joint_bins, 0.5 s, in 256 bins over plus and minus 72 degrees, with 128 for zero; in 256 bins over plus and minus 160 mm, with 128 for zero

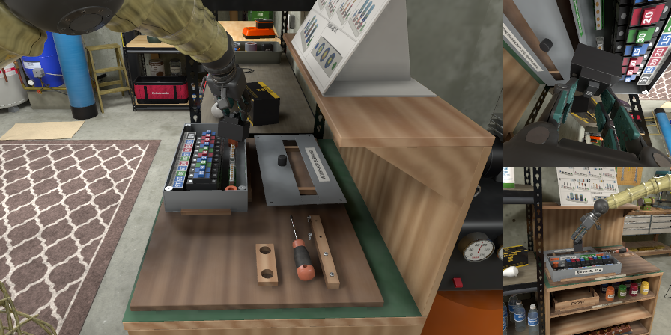R joints 123 28 53 99 -74 -33 22, 851 17 196, 41 43 -81, -67 74 5, 41. Torso joints 644. Camera 471 -844 558, 38 77 -50, 90 -44 1

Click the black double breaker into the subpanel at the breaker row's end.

114 121 143 124 133 135 97 69 127
